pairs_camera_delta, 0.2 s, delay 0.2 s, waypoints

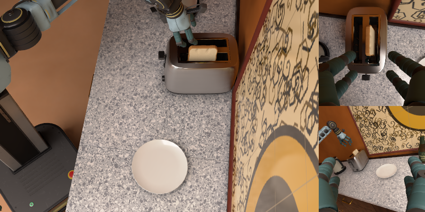R -440 203 1034, 93 -30 22, 32 95 -5, 112, tips 19 -66 131, 19 66 131, -19 66 131, -19 -66 131. L 92 -231 1284, 36 34 87, 2 93 -37, 50, tips 19 33 131, 19 -33 131, -19 -33 131, -19 33 131. Camera 1408, 1 -42 -91

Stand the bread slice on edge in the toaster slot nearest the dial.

done
